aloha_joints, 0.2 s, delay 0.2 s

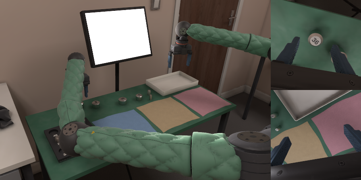R joints 98 18 -87 76 95 -97 59, 893 29 202, 0 0 -100, 0 -100 0, 110. L joints 71 55 -57 71 74 -102 26, 893 614 70, 0 0 -100, 26 -96 0, 65. Torso joints 474. Base. Camera -249 696 727, 83 -29 -48, -31 -95 4
[1.242, 0.963, -1.000, 1.238, 1.283, -1.772, 0.457, 0.59, 1.706, 0.320, -1.520, 1.331, 1.666, -1.686, 1.021, 1.00, 0.474, 0.000, 0.000, 0.000]

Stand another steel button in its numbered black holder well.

[1.224, 0.967, -1.020, 1.240, 1.291, -1.739, 0.460, 0.52, 1.705, 0.319, -1.520, 1.331, 1.666, -1.685, 1.021, 1.00, 0.475, 0.000, 0.000, 0.000]
